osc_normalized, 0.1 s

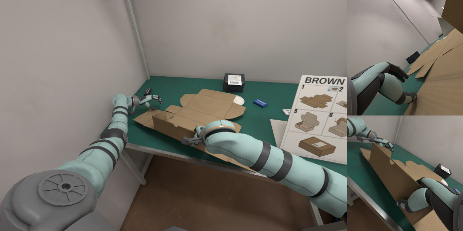R 436 188 865, -17 29 -94, 91 40 -4, 2, tips 17 32 104, 18 52 103, 4 43 105. L 600 511 813, 41 -41 -81, -75 36 -56, 38, tips 13 -15 104, 18 -65 105, 4 -66 105. Base. Head 34 35. Camera 169 51 1311, 56 45 -69, 54 -83 -11

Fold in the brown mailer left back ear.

[0.002, -0.001, 0.001, 0.001, 0.005, 0.024, 1.00, -0.010, -0.028, 0.028, 0.003, 0.024, 0.009, 0.001, 0.014, 0.014, -0.003, 0.007, 0.031, 0.000, 0.000, 0.000, -0.01, 0.000, 0.000, 0.000, 0.000, 0.000, 0.000, 0.000, 0.000, 0.000, 0.000, 0.000, 0.000, 0.000, 0.000]
